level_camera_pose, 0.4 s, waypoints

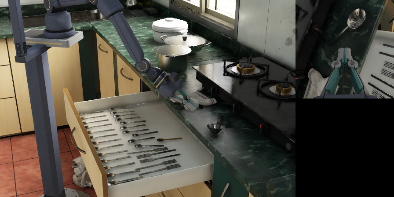R 147 618 1318, 76 60 -25, -60 49 -63, 0. Camera 837, -1 41 91, 100 2 0
R537655579576560475440549437000

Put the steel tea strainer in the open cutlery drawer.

R554654575577553465450516415000
